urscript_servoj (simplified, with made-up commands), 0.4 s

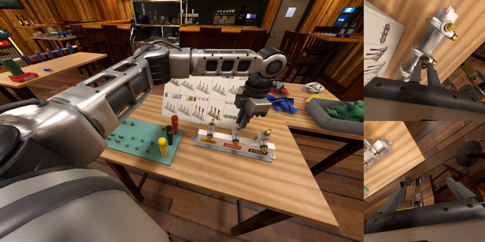R joints 120 61 -90 107 112 -110 50, 377 -282 311, 0 0 -100, 0 -100 0, 110. L joints 95 17 -91 77 94 -91 8, 502 52 152, 0 0 -100, -78 -62 0, 16. Torso joints 457. Base. Head 34 42. Camera 109 47 457, 61 42 -67, 57 -82 0
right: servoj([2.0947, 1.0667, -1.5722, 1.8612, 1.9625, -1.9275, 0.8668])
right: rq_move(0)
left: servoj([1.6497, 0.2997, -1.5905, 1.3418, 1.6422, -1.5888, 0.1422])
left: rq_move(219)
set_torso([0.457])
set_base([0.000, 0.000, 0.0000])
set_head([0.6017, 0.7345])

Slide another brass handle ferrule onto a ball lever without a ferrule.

left: servoj([1.6131, 0.3017, -1.6036, 1.3469, 1.6133, -1.5570, 0.1451])
left: rq_move(255)
set_base([0.000, 0.000, -0.0001])
set_head([0.5997, 0.7334])
